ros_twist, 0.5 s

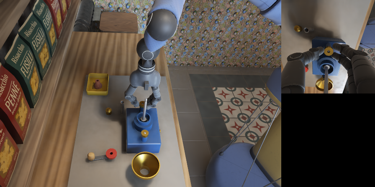R 772 -224 135, 0 0 -100, -96 27 0, 23, tips 0 -24 176, 15 22 177, -15 21 177. Camera 1049 345 843, -29 -63 -72, -93 36 7

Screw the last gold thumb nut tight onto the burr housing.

twist: {linear: {x: -0.001, y: 0.007, z: -0.002}, angular: {x: -0.01, y: 0.00, z: 1.88}}
gripper: {position: 0.018}
thumb: {thumb_x: 0.000, thumb_y: 0.006, thumb_z: 0.002}
index: {index_x: 0.000, index_y: -0.005, index_z: 0.002}
middle: {middle_x: 0.000, middle_y: -0.003, middle_z: 0.003}
